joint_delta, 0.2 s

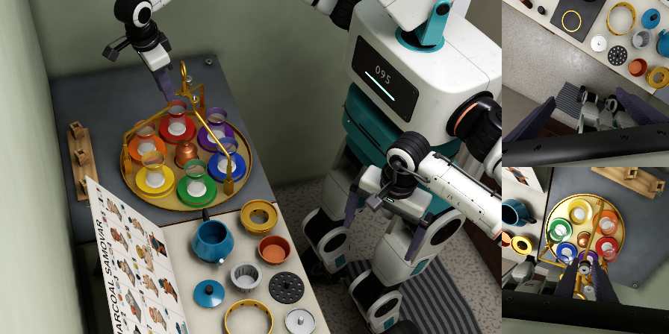R joints 114 42 -115 69 115 -102 24, 497 -336 272, -24 1 -97, -2 -100 -1, 28. L joints 107 66 -87 136 108 -97 97, 300 240 259, 0 0 -100, 43 -90 0, 128. Torso joints 386. Base. Camera 957 722 1352, -36 -53 -76, -86 51 5

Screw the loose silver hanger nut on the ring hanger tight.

R496489520543442489270500 L500500500500500501500500 B500500500
